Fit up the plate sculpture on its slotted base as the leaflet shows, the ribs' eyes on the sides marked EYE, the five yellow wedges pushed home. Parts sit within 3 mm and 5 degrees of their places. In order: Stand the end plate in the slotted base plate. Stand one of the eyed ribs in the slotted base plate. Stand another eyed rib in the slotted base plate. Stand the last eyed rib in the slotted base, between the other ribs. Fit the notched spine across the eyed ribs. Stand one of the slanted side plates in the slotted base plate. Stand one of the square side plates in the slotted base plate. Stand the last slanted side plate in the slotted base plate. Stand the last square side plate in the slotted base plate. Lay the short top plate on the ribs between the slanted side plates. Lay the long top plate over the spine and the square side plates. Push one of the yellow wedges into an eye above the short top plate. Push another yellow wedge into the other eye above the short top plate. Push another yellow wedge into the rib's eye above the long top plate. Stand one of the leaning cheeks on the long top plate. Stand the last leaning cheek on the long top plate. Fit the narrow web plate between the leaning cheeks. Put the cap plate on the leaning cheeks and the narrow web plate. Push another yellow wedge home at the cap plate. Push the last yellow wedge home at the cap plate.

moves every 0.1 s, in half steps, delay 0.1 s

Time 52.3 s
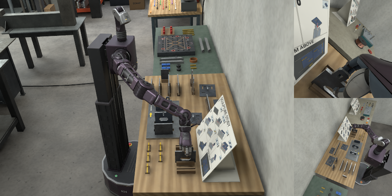C534 R533789541500600500495500400021t512523605i520556606m505556605r492533555l482533550e477718592

hold
R500498503t500505500i500494500m500495500
R500500503
Rt500505500i500493500m500495500
Rt500505500i500493500m500495500
Rt500505500i500493500m500495500
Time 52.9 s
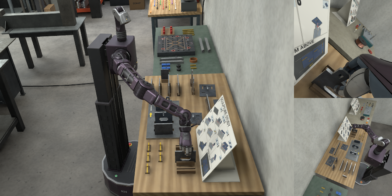C534 R533789541500600500495500400010t513528605i520549606m505551605r492533555l482533550e478718592

Rt500505500i500493499m500495500
Rt500500499i500498499m500495500
Rt500503499i499496499m500498500
Rt502521492i497489496m499493496r500500499l500500499
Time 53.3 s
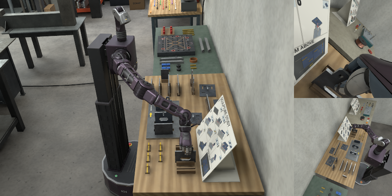C534 R533789541500600500495500400004t512529605i520545606m506545606r492533555l482533550e478718592

Rt505536480i495481491m498486490r500500498l500500498
Rt508544469i493475486m498480486r500500497l501500498
Rt508542470l501500498
Rr500500498l501500498
